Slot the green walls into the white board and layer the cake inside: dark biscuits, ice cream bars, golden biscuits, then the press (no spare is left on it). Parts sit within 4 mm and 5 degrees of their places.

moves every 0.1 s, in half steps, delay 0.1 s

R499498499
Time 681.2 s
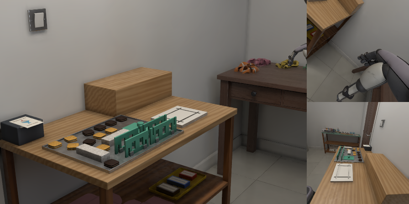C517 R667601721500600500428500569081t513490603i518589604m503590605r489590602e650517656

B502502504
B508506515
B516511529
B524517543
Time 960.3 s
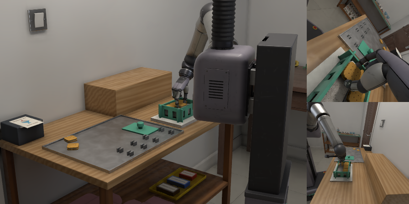C517 R527632681499600500437499422024t513514604i513564605m506538552r491536547e553535653

R499514499e494512506
R500510497
hold
hold
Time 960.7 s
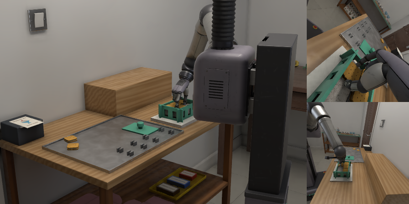C517 R527635681499600500437499423024t513514604i513564605m506538552r491536547e553536653

hold
hold
R500500500t501506499i500494499
R500500500499500501500t499500500i500499500
R501496499489500508500t500498500i500502500
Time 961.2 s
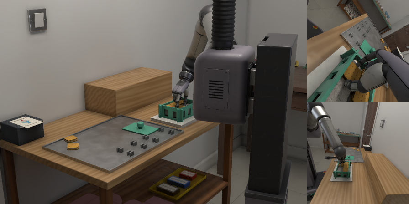C517 R527635681498600500437499422025t513514604i512564605m506538552r491536547e552537653

R501492499477500519500t500497500i500503500
R501488499468500525500t500497500i500503500
R503488497464500529500t500498500
R500488494470500523500m500499504r500499503
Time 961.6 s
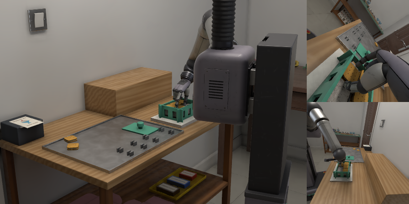C517 R527634681489599488438484423029t513511604i512567605m506538552r491536547e556541655

R495490489478500518500i500501500m500498506r500499504
R490492484486500514500m500499507r501499504
R486496480490500510500m500500505r501499505
R486496483m500501504
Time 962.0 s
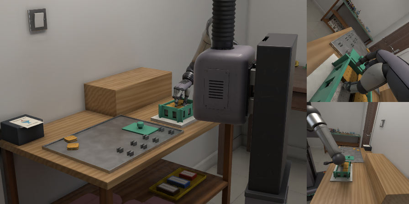C517 R526633679480595476440469426029t513510604i512568605m506536559r491535551e560547658

R488498484r500499503
Rr500500502
hold
hold
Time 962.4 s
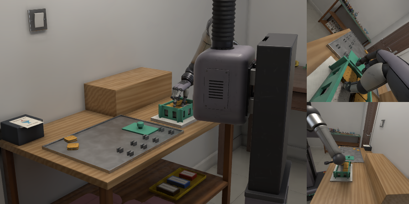C517 R524633677478594474441466427030t513510604i512568605m506537562r492534555e560547658

hold
R500496500
R503492503
R501472501
R492456497500502500500
R459452481503508497500m500500501
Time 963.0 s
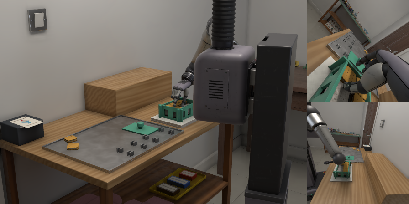C517 R524631677478594474441466427030t513510604i512568605m506537562r492534555e560547657

R423462463504516496500e471440478
R394478450507522493500
R377494441507526493500
R367506436507528490500
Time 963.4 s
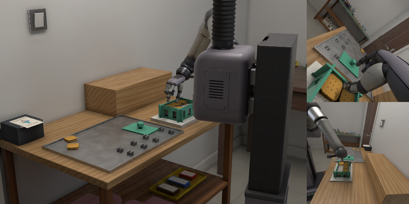C517 R515625673478595477435468430030t513510604i512568605m506537563r492534555e557538654

R364512433507528490500
R361518430507528490500e444484485
R363520426507528490500e439490486
R366522421507530490500e437496486
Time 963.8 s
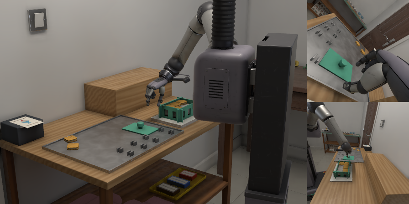C517 R494627664480597484424475440030t513510604i512568605m506537563r492534555e549534652

R367520416507530490500e437500486
R370522411507530490500e435506487
R372520407507530490500e432514487
R375522404504530490500e430522487
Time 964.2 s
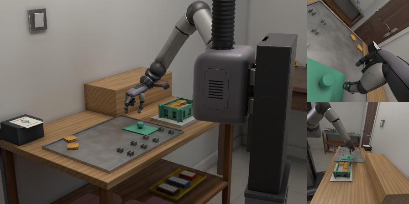C517 R474631652484598491414482452030t513510604i512568605m506537563r492534555e539533649

R378522401504528490500
R379522400504528490500
R381520398504530490500
R382520397503530489500
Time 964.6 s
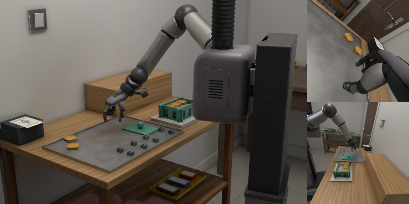C517 R452635635489599497406489467030t513510604i512568605m506537563r492534555e525539647

R383520396503530489500
R383520396503530489500
R386518396502528490500
R402516406500526492500e408542427
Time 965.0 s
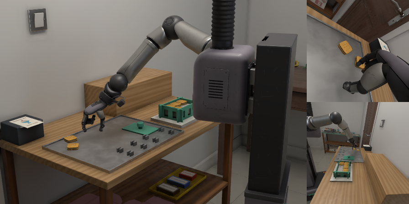C517 R437638621495600500402495480030t513510604i512568605m506537563r492534555e515547643

R421512420500520494500
R450508448
hold
R490500487500504500500
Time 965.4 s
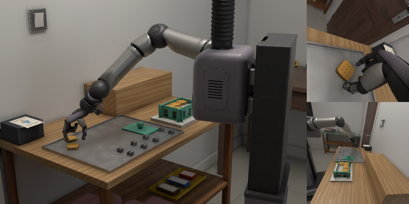C517 R423641608500600500400500492030t513510604i512568605m506537563r492534555e502552633

R497498494500502500500
hold
hold
hold
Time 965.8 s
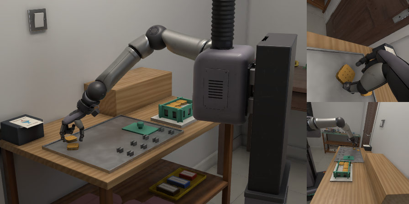C517 R422641607500600500400500493030t513510604i512568605m506537563r492534555e501553631

hold
hold
R503498500
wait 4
R500510497t500498500i500502500
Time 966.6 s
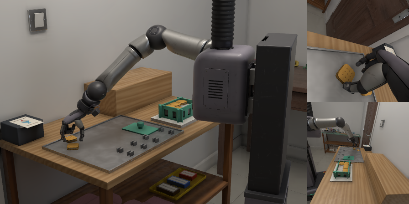C517 R422641607500600500400500493030t513510604i512568605m506537563r492534555e501553631

R500522497
R502530496
R500528497
R501520499
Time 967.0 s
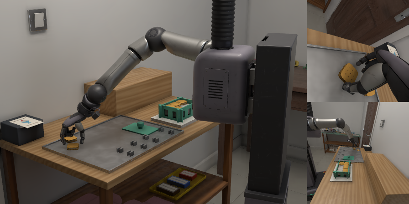C517 R422644607500600500400500493033t513508604i512570605m506537563r492534555e501554631

R501510499
hold
hold
hold
R501500499t500506500i500495500
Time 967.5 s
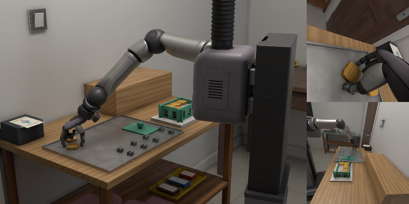C517 R422646607500600500400500493033t513508604i512570605m506537563r492534555e500556631

hold
Ri500495500
Rt500504500i500495500
Rt500499500i501500500
R503498500t500504500i501496500m500500499
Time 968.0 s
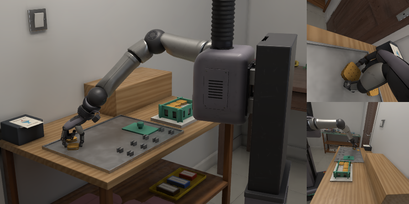C517 R422647607500600500400500493026t513513604i512565605m506537563r492534555e500556631

R520488512500496500500t501509499i501492499m500500497r500500498
R542476529500492500500t501512498i501489498
R570468550500486500500m500500497r500500497
R593466566500482500500t501512498i501488498m500500497
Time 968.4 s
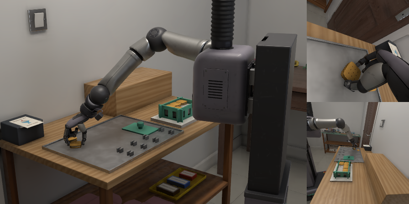C517 R426645609500600500400500491024t513514604i513564605m506537560r492534554e502555633

R609468576500478500500r500500498e591446566
R618472580500476500500m500500497r500500498e587432547
R621474580500474500500r500500498
R624474583500474500500
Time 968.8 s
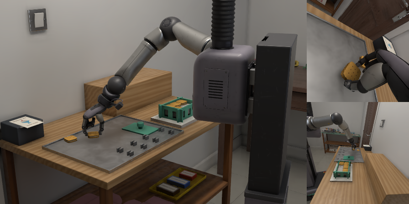C517 R442640622500600501402500479024t513514604i513564605m506537557r492534551e514547643

R627474586499474499500m500500498r500500498
R628472591499476499500
R628472591500474497500
R628472591500474497500m500501498r500501498e545452493
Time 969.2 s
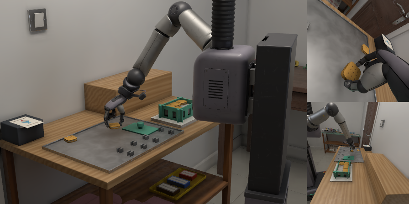C517 R461636636499600500406499466024t513514604i513564605m506537555r492534549e523533642

R627474592501474499500e545464498
R627474589501474499500
R625474590501474499500
R627474589500474497500r499501499
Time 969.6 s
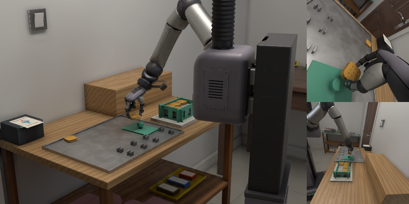C517 R480632650499600500412499453024t513514604i513564605m506538553r492535547e531526642

R627476589500474497500e542496512
R625476590500474497500e539502515
R625476590501474499500e539508518
R624476589501474499500e539516523
